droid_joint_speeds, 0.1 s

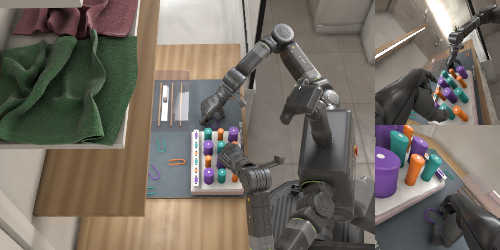R joints 133 46 -97 113 -87 59 -147, 530 -89 854, -4 5 -100, 78 63 0, 18, tips 17 22 106, 17 68 107, 7 44 73, -10 40 65, -21 39 59. L joints 135 67 -62 122 115 -73 23, 410 161 1034, 15 -26 -95, -66 69 -30, 49, tips 15 -3 124, 15 -91 125, 6 -43 75, -10 -40 66, -21 -39 60. Torso joints 84. Base. Camera 345 879 2328, 16 -53 -83, -97 -24 -3

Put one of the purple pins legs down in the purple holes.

[0.00, 0.00, 0.01, -0.02, 0.03, 0.01, -0.02, 0.97, 0.001, 0.014, -0.005, 0.001, -0.012, -0.001, 0.000, 0.000, -0.015, 0.000, -0.002, -0.015, -0.002, 0.000, -0.014, 0.12, -0.22, -0.31, 0.02, -0.29, 0.46, 0.28, 0.57, 0.000, -0.016, -0.027, 0.000, 0.017, -0.027, 0.000, 0.000, 0.000, 0.000, 0.000, 0.000, 0.000, 0.000, 0.000, 0.006, 0.000, 0.000, 0.00]
